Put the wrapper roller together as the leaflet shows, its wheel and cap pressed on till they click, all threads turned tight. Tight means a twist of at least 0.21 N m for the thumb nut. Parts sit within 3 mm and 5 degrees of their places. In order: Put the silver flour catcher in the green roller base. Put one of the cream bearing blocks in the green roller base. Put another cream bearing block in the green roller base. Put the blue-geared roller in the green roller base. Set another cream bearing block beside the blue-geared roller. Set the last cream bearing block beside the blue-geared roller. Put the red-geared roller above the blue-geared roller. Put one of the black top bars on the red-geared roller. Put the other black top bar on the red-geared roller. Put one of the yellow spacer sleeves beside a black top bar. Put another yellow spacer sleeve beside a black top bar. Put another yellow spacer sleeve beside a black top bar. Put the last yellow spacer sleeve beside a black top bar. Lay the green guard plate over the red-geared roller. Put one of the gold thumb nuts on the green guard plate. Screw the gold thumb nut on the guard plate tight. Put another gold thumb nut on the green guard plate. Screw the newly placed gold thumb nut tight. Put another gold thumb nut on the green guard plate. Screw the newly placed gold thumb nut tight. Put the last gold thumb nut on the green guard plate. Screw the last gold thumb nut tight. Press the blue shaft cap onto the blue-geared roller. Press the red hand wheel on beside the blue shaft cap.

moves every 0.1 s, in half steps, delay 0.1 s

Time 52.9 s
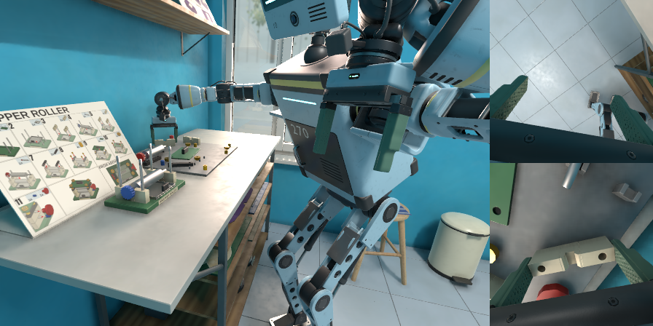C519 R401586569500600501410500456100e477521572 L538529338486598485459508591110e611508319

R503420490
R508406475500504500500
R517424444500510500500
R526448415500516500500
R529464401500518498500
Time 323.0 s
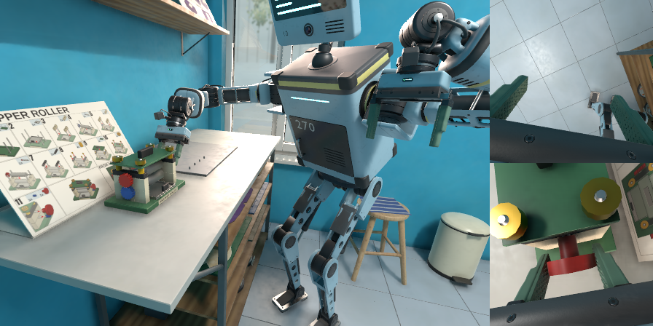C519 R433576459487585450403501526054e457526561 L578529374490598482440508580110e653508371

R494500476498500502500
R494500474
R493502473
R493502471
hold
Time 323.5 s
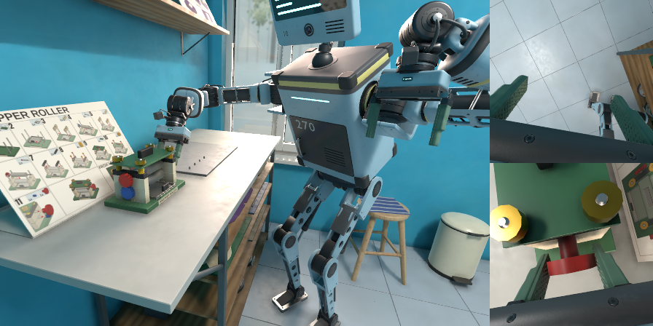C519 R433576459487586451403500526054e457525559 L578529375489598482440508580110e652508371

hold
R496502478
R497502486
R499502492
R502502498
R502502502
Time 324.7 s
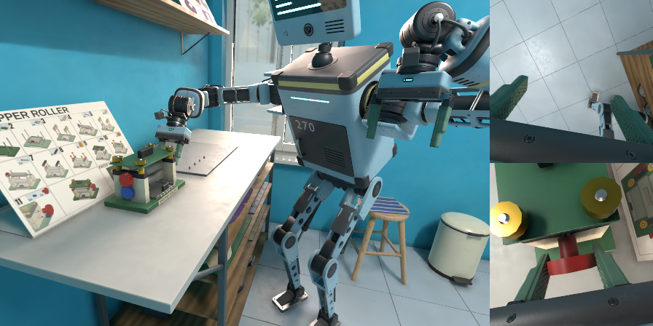C519 R433576459486585450403500526054e457526562 L578529374490598482440508580110e653508371

R502502502
R500502498498500500512
hold
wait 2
R500496502
R504478516
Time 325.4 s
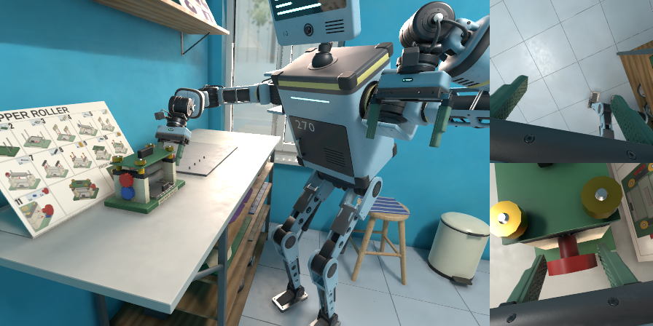C519 R433576459486585449403500526066e457526562 L578529374490598482440508580110e653508371

R507454529500500500512
R510430537
R510416539500500500519e505458534
R509422531e504464526
R506440524e506478520
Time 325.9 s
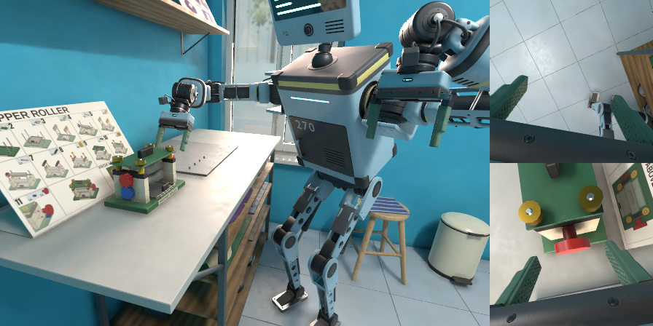C519 R435562467486585449403500526090e458520569 L578529374490598482440508580110e653508371

R503468512
R500492504
R500504500502500498500
hold
hold
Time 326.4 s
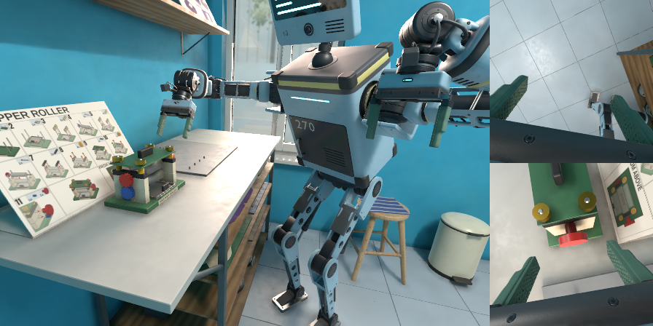C519 R436554470486585449403500526090e459517572 L578529374490598482440508580110e653508371

hold
hold
hold
hold
hold
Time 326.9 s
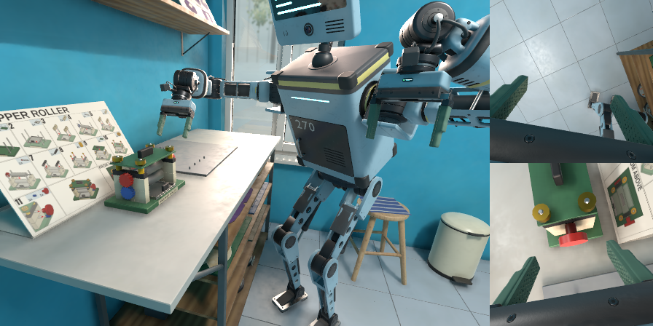C519 R436554470487585449404500526090e459517572 L578529374490598482440508580110e653508371

hold
hold
hold
hold
hold
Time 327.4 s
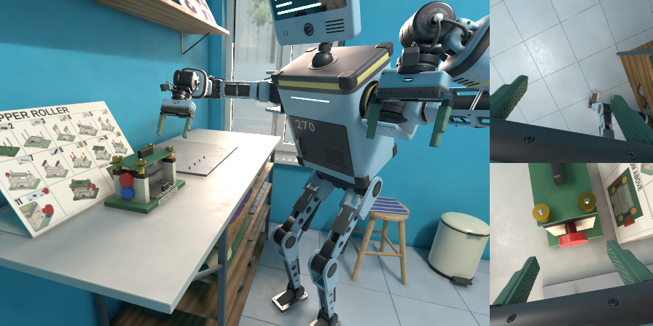C519 R436554470487585449404500526090e459517572 L578529374490598482440508580110e653508371

done
